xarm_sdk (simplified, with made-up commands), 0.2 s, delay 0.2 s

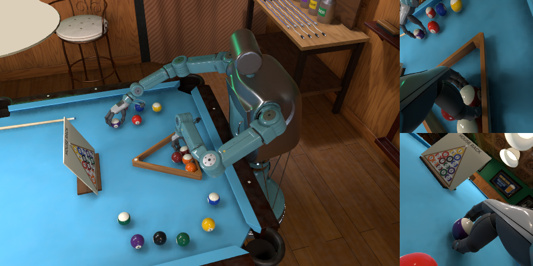R 732 -318 787, 29 11 -95, 89 33 31, 53, tips 15 12 125, 21 80 125, 4 80 126. L 413 -9 790, -27 33 -91, -58 70 42, 55, tips 16 -11 124, 21 -82 125, 4 -81 125. Base. Camera 684 1186 2063, -20 -70 -68, -96 27 1
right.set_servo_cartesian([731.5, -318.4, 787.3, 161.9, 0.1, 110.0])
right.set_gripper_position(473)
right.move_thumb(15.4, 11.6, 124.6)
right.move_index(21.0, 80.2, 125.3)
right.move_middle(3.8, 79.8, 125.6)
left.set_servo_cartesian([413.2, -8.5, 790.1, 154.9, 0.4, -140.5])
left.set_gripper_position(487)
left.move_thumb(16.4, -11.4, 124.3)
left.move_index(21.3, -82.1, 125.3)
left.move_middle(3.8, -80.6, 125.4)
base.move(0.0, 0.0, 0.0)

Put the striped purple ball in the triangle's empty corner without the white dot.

right.set_servo_cartesian([731.5, -318.6, 787.5, 161.8, 0.1, 110.0])
right.set_gripper_position(326)
right.move_thumb(15.4, 25.6, 123.6)
right.move_index(20.5, 72.3, 125.4)
right.move_middle(3.8, 75.7, 124.8)
left.set_servo_cartesian([422.5, -5.9, 833.6, 154.9, 0.3, -140.6])
left.set_gripper_position(560)
left.move_thumb(15.3, -7.8, 124.4)
left.move_index(21.3, -85.7, 125.3)
left.move_middle(3.8, -85.6, 125.4)
